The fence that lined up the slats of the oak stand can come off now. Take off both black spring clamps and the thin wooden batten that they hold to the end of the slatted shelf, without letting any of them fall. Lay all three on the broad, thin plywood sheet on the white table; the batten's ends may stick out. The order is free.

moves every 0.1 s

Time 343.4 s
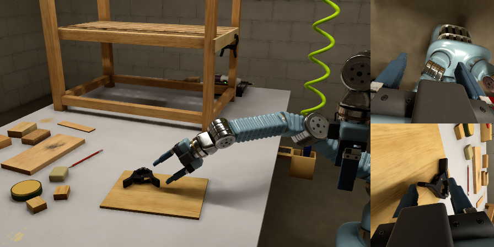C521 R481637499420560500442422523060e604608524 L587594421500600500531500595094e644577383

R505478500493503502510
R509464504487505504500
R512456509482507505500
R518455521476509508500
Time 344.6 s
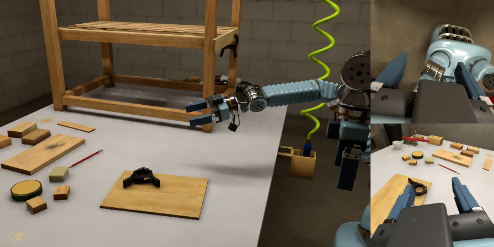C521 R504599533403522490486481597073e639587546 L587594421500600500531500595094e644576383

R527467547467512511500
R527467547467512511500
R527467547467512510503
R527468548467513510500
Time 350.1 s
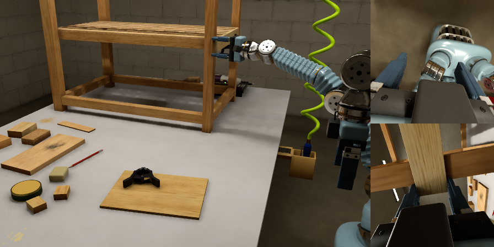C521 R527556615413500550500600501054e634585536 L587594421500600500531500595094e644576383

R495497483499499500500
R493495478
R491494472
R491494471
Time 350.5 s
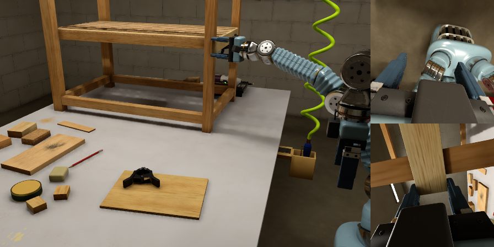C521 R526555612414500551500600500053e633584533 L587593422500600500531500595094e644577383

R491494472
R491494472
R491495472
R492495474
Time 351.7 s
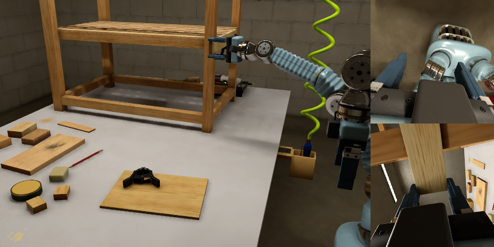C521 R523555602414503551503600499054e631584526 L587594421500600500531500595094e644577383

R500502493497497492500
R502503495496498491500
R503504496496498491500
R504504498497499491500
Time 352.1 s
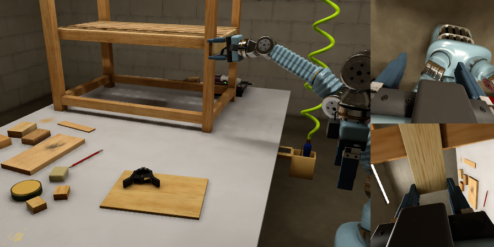C521 R523556602414512549512599496054e629586528 L587594421500600500531500595094e644576383

R504503499497499493500
R504502499498500494500
hold
hold
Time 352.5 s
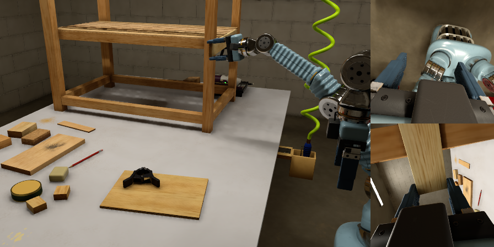C521 R523557602414517549517598495054e628587530 L587594421500600500531500595094e644576383

R503500500
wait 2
R503499501499500500500
R503499501500500502500
R503499502500500505500
R504499504501500508500
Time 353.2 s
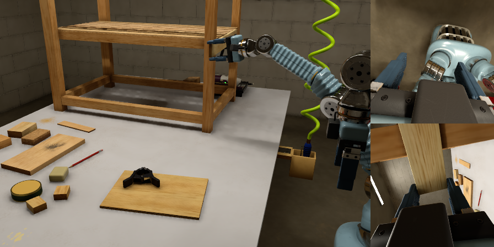C521 R523558602414515548515599496055e629586529 L587594421500600500531500595094e644576383

R505500506502500509500
R506502509502501508500
R508505513501501505500
R510507517501501503500
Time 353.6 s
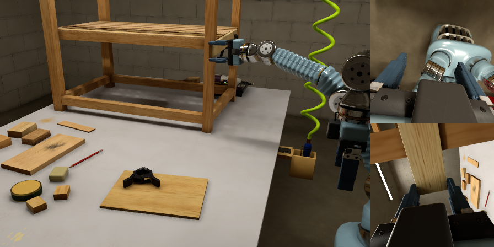C521 R524559603412506547506600498054e635582529 L587594421500600500531500595094e644576383

R512508519501501500500
R514508522500501499500
R515508524500501499500
R516509527500502500500
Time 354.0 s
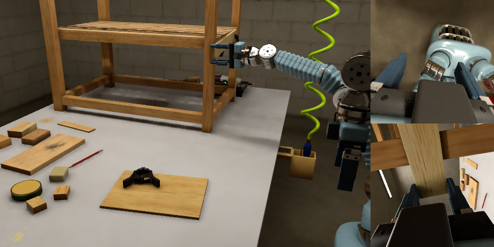C521 R526562607411505545506600502054e639582533 L587594421500600501531500595094e644576383

R515510525500503500500
R515510526500503500500
R515509526500503500500
R515509527500503500500
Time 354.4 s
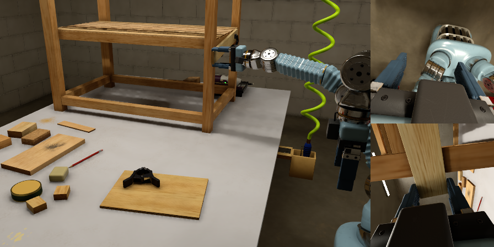C521 R528566612411504545507600505054e642582538 L587594421500600501531500595094e644576383

R515510526500504500500
R515510526500504500500
R516510526500503500500
R515509525500503500500
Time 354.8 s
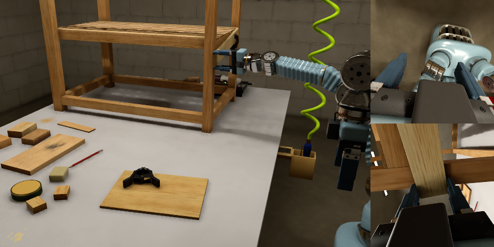C521 R530570618411504545508599509054e645583543 L587594421500600500531500595094e644576383

R515507523500503500500
R514505519
hold
R511500512
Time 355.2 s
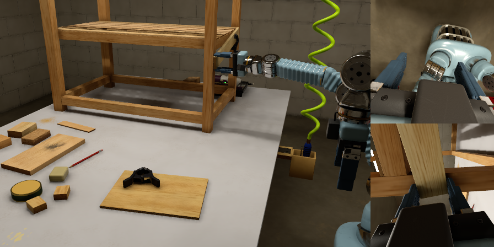C521 R531573621410503544509599511054e646583546 L587594421500600500531500595094e644576383

hold
hold
R509498510
R508497509498505502500
R505494506
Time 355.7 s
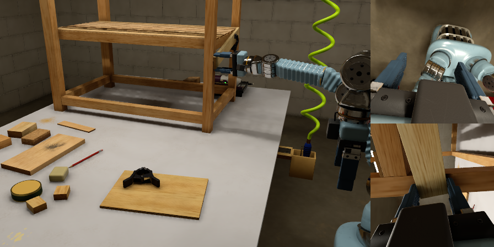C521 R531573621411503545509599511054e646584546 L587594421500600500531500595094e644576383

R503491503497504503500
R502484502495503504500
R502479502493503505500
R502474502491503505500
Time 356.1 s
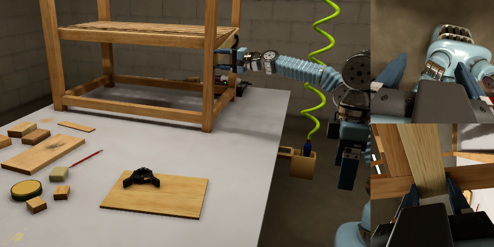C521 R531568621412504547508600506054e642584543 L587594421500600500531500595094e644577383

R502473503491503505500
R503472504491502505500
R503472504491502506500
R502474503491502505500
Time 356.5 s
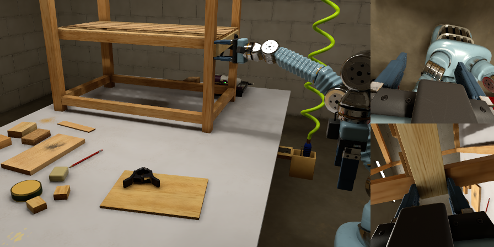C521 R530559620412506547504600495054e636586541 L587594421500600500531500595094e644576383

R501478501492502505500
R499484497494502504500
R498489492
R496492487
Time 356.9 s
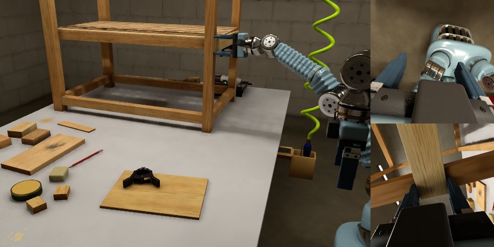C521 R530555620413506548502600491054e632589542 L587594422500600500531500595094e644576383

R494493482
R492494477
R491494473
R490496473
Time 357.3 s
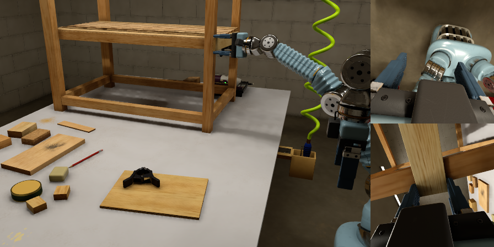C521 R529554616414505550501600491054e632587538 L587593422500600500531500595094e644576383

R491496475
R490496474
R491496475
R491497477
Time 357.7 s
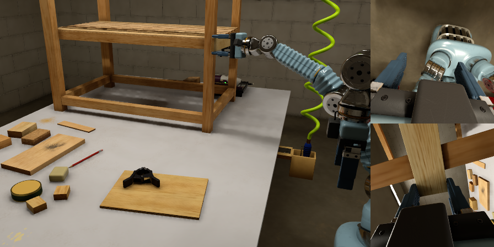C521 R527553610414505550500600490054e632586534 L587594421500600500531500595094e644577383

R492497481
R494497484
hold
hold
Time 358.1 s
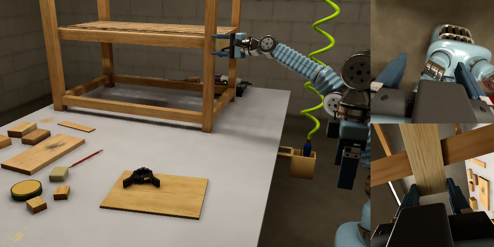C521 R527553609414505551500600490054e632585532 L587593422500600500531500595094e644577383

hold
R495498490499497501500e497501499
R496498493
R497498496500497501500
R497498498501497502516
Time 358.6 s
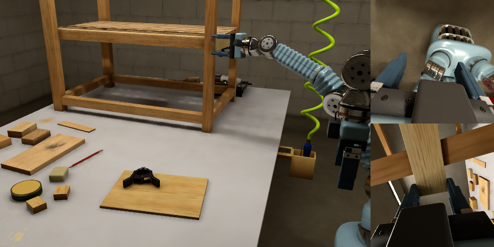C521 R527553609413505550500600491054e631585532 L587594421500600500531500595094e644576383

R497498499
R500498501500499501500
hold
R502498500
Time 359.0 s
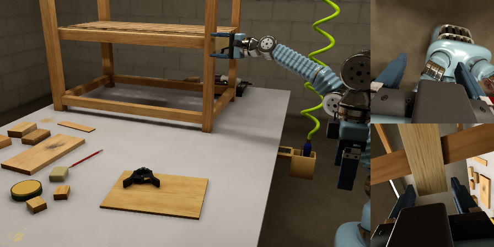C521 R526553609412504548499600491070e632585533 L587594421500600500531500595094e644576383

R500499502500503500500
R499499505500506500500
R498499506500509500500
R499498508500511500500
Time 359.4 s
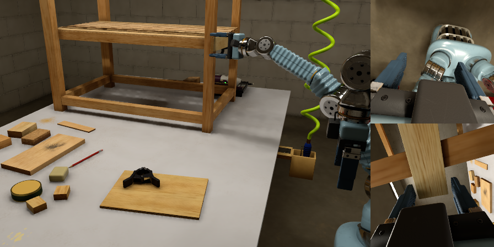C521 R525553611416504554499600491070e628587532 L587594421500600500531500595094e644576383

R499498508501511500500
R499498506501509501500
R500499504
hold
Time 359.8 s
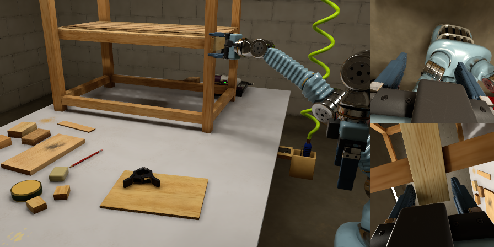C521 R524553613422503563497600492070e623591531 L587594421500600500531500595094e644576383

R501498500
R501498499500500500460
R501498499500500500460
R501498500500500500460
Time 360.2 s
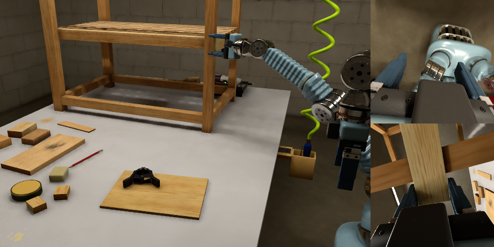C521 R524553613423503563497600492058e623591531 L587594421500600500531500595094e644576383

R501498500500500500460
R501498500500500500490
R501498500500500500490
R501498500500500500490
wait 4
R501500500500500499500
R502502499500500497500
R502505499499500495500
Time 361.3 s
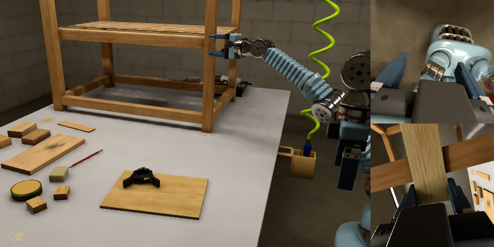C521 R525554613423505563500600492054e623591531 L587594421500600500531500595094e644576383

R503507499498500494500
R501511499497500492490
R502513499497499491490
R502514499496499490490
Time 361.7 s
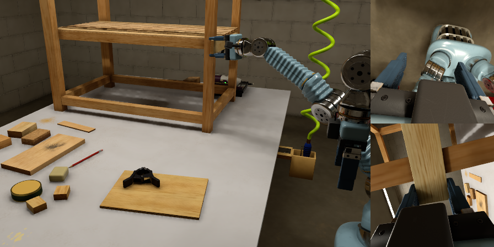C521 R525556613423510563507599492054e622591532 L587594421500600500531500595094e644576383

R502515498495499490500
R502514498495499491500
R502511498495499493500
R502507498
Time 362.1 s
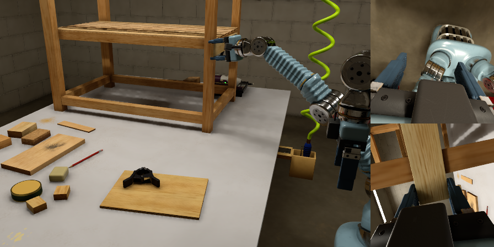C521 R526559613424518563515598491055e622592533 L587594421500600500531500595094e644576383

hold
hold
hold
R501504499497499500500
R500503499498499502500
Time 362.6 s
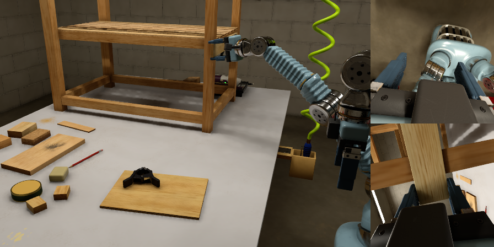C521 R526559613424518563515598491055e622592533 L587594421500600500531500595094e644576383

R500503499500499504500
R500502499502499506500
R500501499503500509500
R499499499504501510500
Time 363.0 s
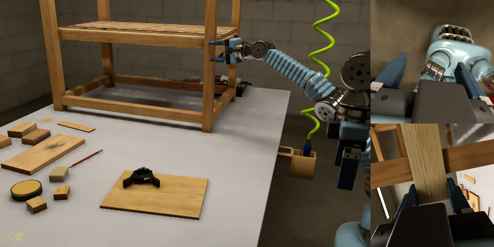C521 R525560613423511562510599495055e625589528 L587594421500600500531500595094e644576383

R499499497504501509500
R498498493503501507500
R497498488502500504500
R494497482
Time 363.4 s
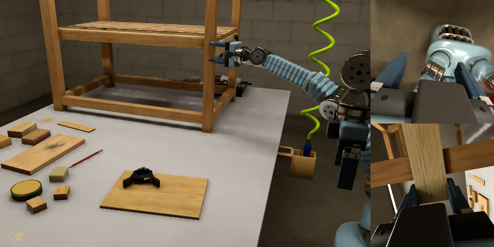C521 R525560613423501564501600499054e626587525 L587594422500600500531500595094e644576383

R492496476501499501500
R490496471
R490496470501498500500
R491495471
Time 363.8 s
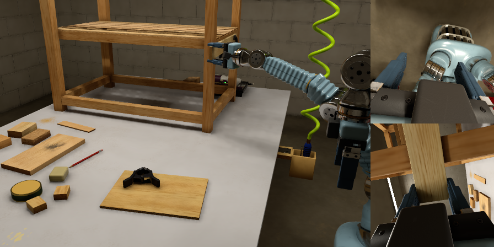C521 R523560607424501565500600499054e625587519 L587593422500600500531500595094e644577383

R491496472
R491495472
R491496472
R491495471
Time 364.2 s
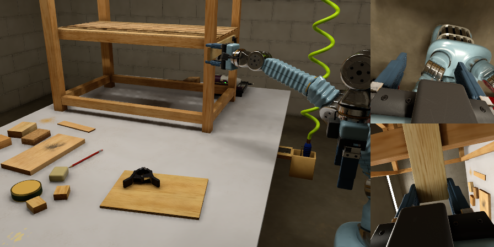C521 R521560601424501565500600499054e623588514 L587593422500600500531500595094e644576383

R491495471
R491495471
R492495471
R492495472
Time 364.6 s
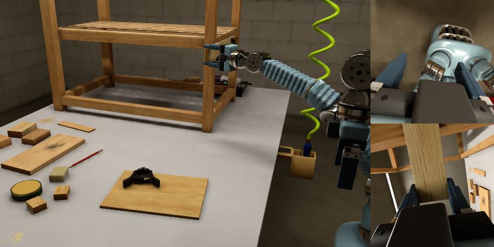C521 R519560594424501565500600498054e622589509 L587594422500600500531500595094e644576383

R493495476
R495495479
hold
hold
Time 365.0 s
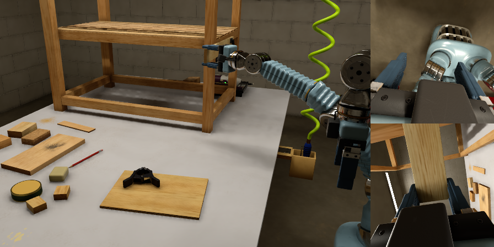C521 R518560591424501565500600498054e621589507 L587594422500600500531500595094e644576383

hold
R497495485
R496494483
R495492479
R493490476
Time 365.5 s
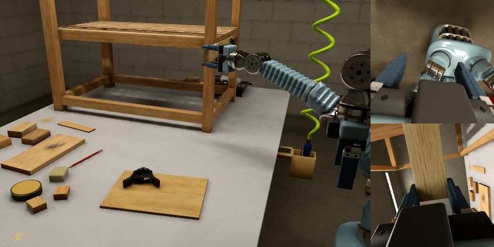C521 R517560589424501565500600498053e621590506 L587593422500600500531500595094e644576383

R493490475
R492491474
R491493471504498499500
R491494469
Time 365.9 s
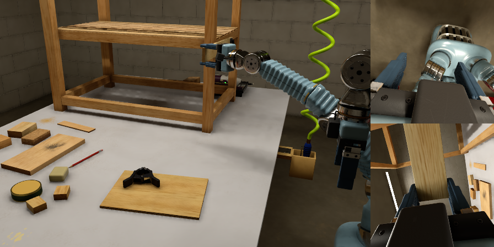C521 R515558584424501565500600498054e619591504 L587593422500600500531500595094e644576383

R491495470
R491494471
R493494474
R494495477
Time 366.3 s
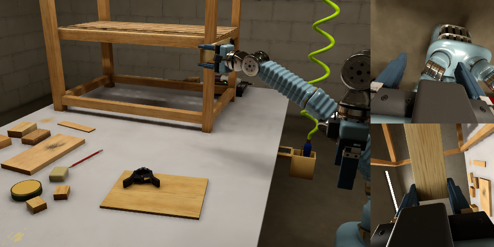C521 R513558578424501565500600498054e617593500 L587593422500600500531500595094e644576383

hold
hold
hold
R495496484
R494496481
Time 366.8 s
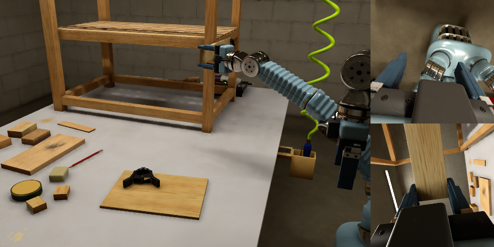C521 R513558576424501565500600498054e617594499 L587593422500600500531500595094e644576383

R492496475
R492496471
R492497467503497500500
R492498464
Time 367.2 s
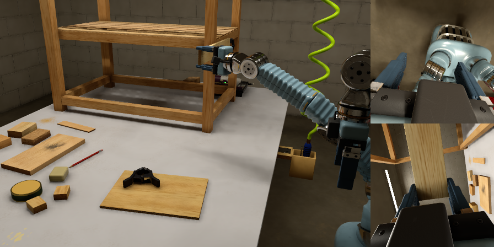C521 R511558571424501565500600498054e616595496 L587593422500600500531500595094e644576383

R494501457
R501506463
R504508460
R504509456500500500500e505513464
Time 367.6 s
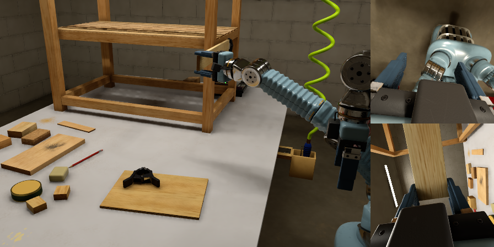C521 R510560554423500564500600500054e618597485 L587594421500600500531500595094e644576383

R504510453e504516463
R503511450
R502512446
R502513443502499499500
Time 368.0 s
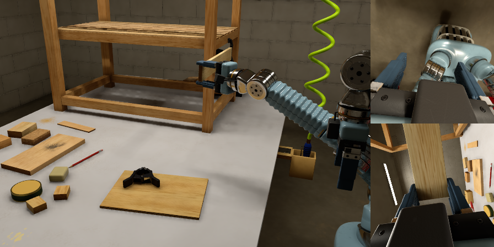C521 R511565535423501564500600498054e621604470 L587594421500600500531500595094e644577383

R504514442502496499500
R508514444502492499500
R512516446501487498500
R515517449501484497500
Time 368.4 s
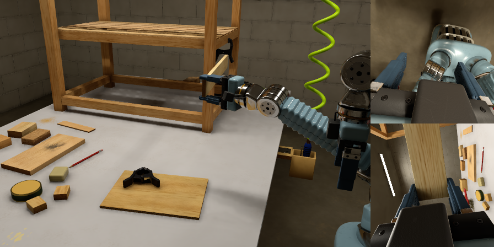C521 R514572513417501556501600500054e630607457 L587594421500600500531500595094e644577384

R514516458501481497500
R511515468502480497500
R508514477501479497500
R506513480501479496500
